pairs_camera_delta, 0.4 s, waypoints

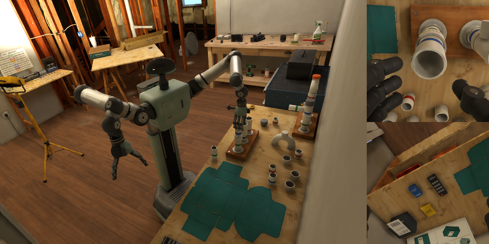R -250 216 1005, 22 88 43, 83 -40 39, 126, tips 0 -75 145, 23 74 147, 0 74 147, -23 74 147. L 378 21 1413, 12 86 50, 57 -47 67, 56, tips 0 37 145, 23 -36 146, 0 -37 147, -23 -36 147. Base. Camera 1102, -13 -82 -55

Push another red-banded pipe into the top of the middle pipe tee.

R: position x=+1 y=+1 z=-1 middle middle_x=+0 middle_y=+0 middle_z=+0 ring ring_x=+0 ring_y=+0 ring_z=+0 | L: position x=+112 y=+103 z=-43 rotation rx=-2.1 ry=+20.0 rz=+6.7 grip=+4 thumb thumb_x=+0 thumb_y=+3 thumb_z=+0 index index_x=+0 index_y=-2 index_z=+0 middle middle_x=+0 middle_y=-1 middle_z=+0 ring ring_x=+0 ring_y=-2 ring_z=+0 | base forward=+0 left=+0 turn_left=+0.0
